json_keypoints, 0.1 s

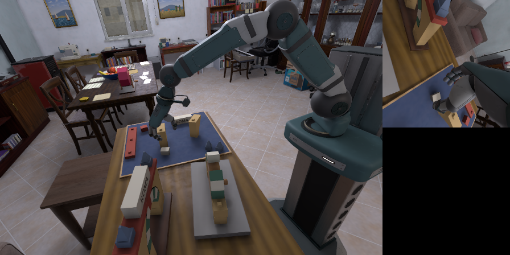R 593 -268 181, -30 -24 -92, 95 5 -32, 56, tips 15 11 124, 21 82 125, 4 82 125. Base. Camera 717 364 589, -29 -80 -53, -91 40 -9
{"arm": {"points": [629.1, -239.5, 292.0, 556.9, -270.3, 193.5, 629.0, -266.3, 169.0], "thumb": [15.5, 11.0, 124.4], "index": [21.5, 82.4, 125.2], "middle": [3.8, 82.1, 125.2]}, "base": [0.0, 0.0, 0.000]}

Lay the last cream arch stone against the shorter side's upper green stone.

{"arm": {"points": [626.9, -263.3, 287.3, 559.4, -284.6, 183.1, 633.2, -290.1, 164.4], "thumb": [15.7, 10.7, 124.3], "index": [21.4, 82.1, 125.3], "middle": [3.8, 82.2, 125.3]}}
